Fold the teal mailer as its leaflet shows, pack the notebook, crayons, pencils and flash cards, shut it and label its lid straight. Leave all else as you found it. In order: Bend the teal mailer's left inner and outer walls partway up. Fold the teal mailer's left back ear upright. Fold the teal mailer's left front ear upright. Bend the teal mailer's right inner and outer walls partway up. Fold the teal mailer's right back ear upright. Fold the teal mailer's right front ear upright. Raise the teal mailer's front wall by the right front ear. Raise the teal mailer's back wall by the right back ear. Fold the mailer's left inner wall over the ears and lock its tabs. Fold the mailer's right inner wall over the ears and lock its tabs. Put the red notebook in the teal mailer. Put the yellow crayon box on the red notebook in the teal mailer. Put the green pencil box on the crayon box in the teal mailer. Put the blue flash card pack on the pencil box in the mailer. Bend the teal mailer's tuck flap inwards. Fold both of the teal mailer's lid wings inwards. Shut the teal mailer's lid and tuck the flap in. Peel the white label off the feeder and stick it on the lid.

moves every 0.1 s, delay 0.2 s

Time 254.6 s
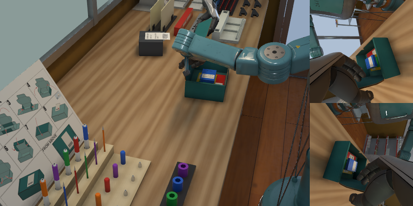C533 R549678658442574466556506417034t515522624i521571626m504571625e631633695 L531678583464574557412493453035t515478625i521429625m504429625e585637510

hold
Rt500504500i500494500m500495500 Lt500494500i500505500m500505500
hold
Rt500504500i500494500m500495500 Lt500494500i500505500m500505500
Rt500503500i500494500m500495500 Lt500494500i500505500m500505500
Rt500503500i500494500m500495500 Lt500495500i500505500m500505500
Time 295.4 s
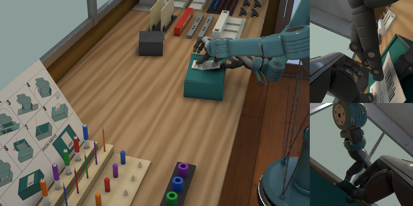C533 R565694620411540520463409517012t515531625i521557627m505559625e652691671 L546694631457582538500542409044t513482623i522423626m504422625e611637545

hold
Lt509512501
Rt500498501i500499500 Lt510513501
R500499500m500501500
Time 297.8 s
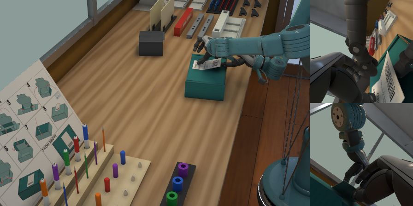C533 R567692620411540520463409517016t515530625i521561626m505562625e652691671 L546693631457582538500542409047t517485625i522423626m504422625e611636544

R509499498t500501500 Lt507513499
R505500499 Lt506513499
hold
Lt506513500
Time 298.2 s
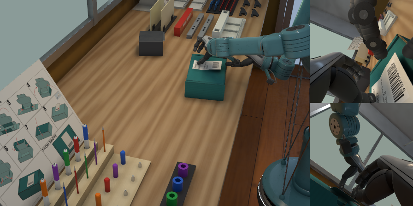C533 R574691619411540520463409517015t515532624i521561626m505562625e657692671 L546693631457582538500542409047t517485624i522423626m504422625e611636544

hold
Lt505512501
R500500500t500498500i500503500m500503500
R505498504t500492500i500508500m500508500e501501507 L500508498
R511497510t500487500i500513500m500513500 L500506498
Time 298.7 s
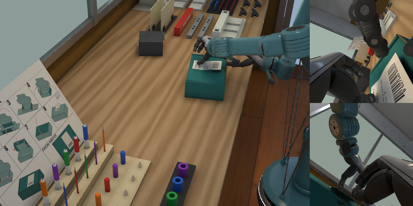C533 R574691618411540520463409517015t515532624i521561626m505562625e657692672 L546693631457582538500542409048t516485624i522423626m504422625e611637545

R518494521t500483500i500516500m500516500 L503502498
R524490529t500484500i500516500m500515500 L507497497t505511501
R525488535500500500500 L513495496t504509500
R521488537 L517496495
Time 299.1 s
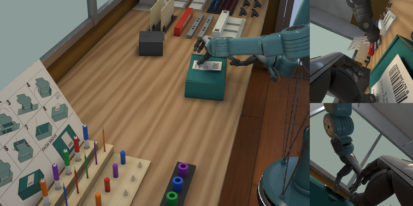C533 R579689623411540520462409517039t515520625i521574626m504574625e660693677 L547693631457582538500542409049t516487624i522423626m504422625e611636544

R514491532 L516500496t499499500
R508494523 L513505497t496492500
R503497512 L508510498t496490500
R501499504 L504511499t497491500
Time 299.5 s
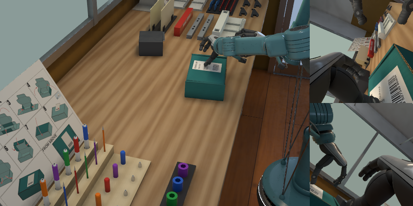C533 R588684638411541519462409517059t515510624i521584626m504584625e667693692 L553691630457582538501542409058t520495625i522423626m504422625e612634538

L502508500t499494500
L502503501t502497500
L504497500
L509492499t504500500
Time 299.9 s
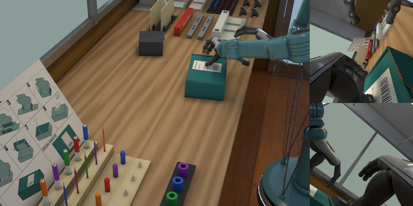C533 R589683641411540520462409517060t515510624i521585626m504584625e668693695 L555694629457582538501542409046t512484624i522423626m504422625e613635536

L515491497t502501500
L518496496
L515502497t500501500
L511506498
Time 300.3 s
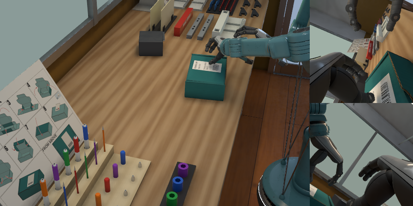C533 R589683641411540520462409517060t515509624i521585626m504584625e668693695 L559691628457582538501542409045t516483624i522423626m504422625e614633533

L506509499
L503510499
L501505500
L500499500t501502500
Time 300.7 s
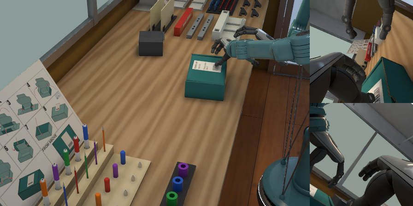C533 R589683641411540520462409517060t515509624i521585626m504584625e668693695 L564693627457582538501542409046t516483624i522423626m504422625e615634530

L499490500
L499483498
L497480489499499499500
L494481480497499497500
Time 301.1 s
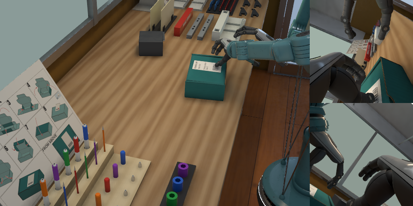C533 R589684641411541520462409517060t515509624i521585626m504584625e668693695 L564692627457582538501542409046t515484624i522423626m504422625e615633530

L490483469496499496500
L489486462496498495500
L488488458496498495500
L487489457496498495500
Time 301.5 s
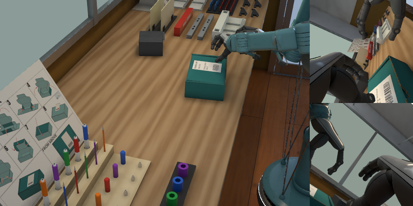C533 R589683641411540520462409517060t515509624i521585626m504584625e668693695 L562684619460585535503539408047t515484624i522423626m504422625e615622526

L487489457495498495500
L487489458495498495500
L487489459495498495500
L488491462496498496500
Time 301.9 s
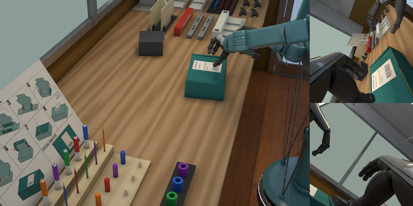C533 R589684641411540520462409517060t515509624i521585626m504584625e668693695 L557680600465589528509533406047t515484624i522423626m504422625e619612520

L491493471497498497500
L494495480498499497500
L497497490
L499499498499500500500
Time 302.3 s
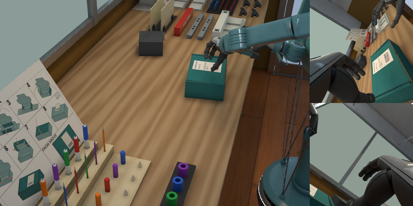C533 R589684641411540520462409517060t515509624i521585626m504584625e668693695 L552676584470593522513527405047t515484624i522423626m504422625e622607517

hold
hold
hold
hold
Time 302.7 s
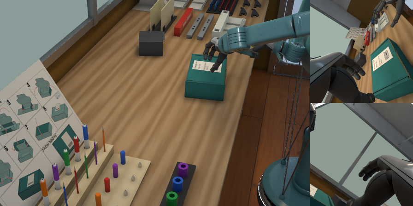C533 R589684641411540520462409517060t515509624i521585626m504584625e668693695 L551675582471593521514526404047t515484624i522423626m504422625e622606517

R500499500
hold
hold
hold
hold
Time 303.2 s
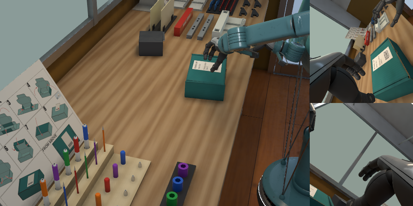C533 R589683641411541520462409517060t515509624i521585626m504584625e668693695 L551675582471593521514526404047t515484624i522423626m504422625e622606517

hold
hold
hold
hold
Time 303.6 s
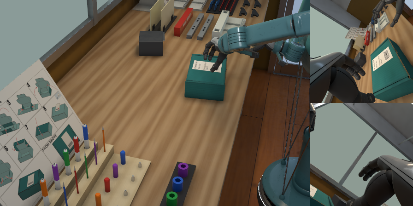C533 R589683641411540520462409517060t515509624i521585626m504584625e668693695 L551675582471593521514526404047t515484624i522423626m504422625e622606517

hold
hold
hold
hold
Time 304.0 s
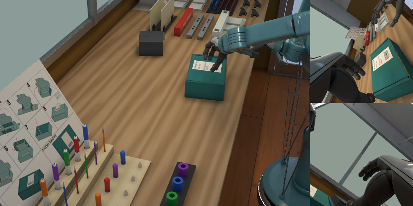C533 R589683641411540520462409517060t515509624i521585626m504584625e668693695 L551675582471593521514526404047t515484624i522423626m504422625e622606517

done
